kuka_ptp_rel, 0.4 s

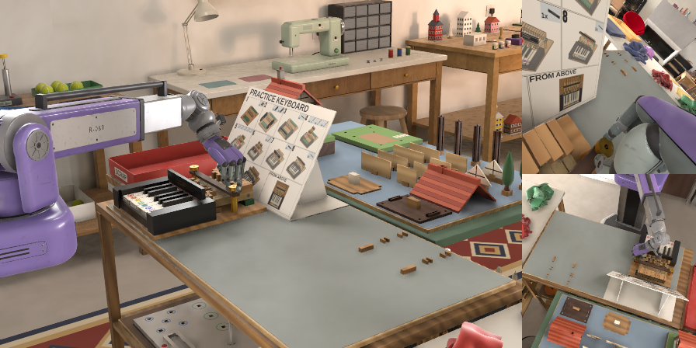R joints -34 83 137 -36 -90 102, 618 255 95, 1 2 -100, 41 -91 -1, 2, tips 15 31 122, 16 64 123, 7 33 70, -8 29 64, -17 31 57. Torso joints 687. Base. Camera -86 -1384 714, 41 86 -31, 90 -44 -4

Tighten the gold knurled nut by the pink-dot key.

PTP_REL {A1 1.98, A2 0.60, A3 59.1, A4 8.77, A5 -16.96, A6 27.03}
GRIP(0.0)
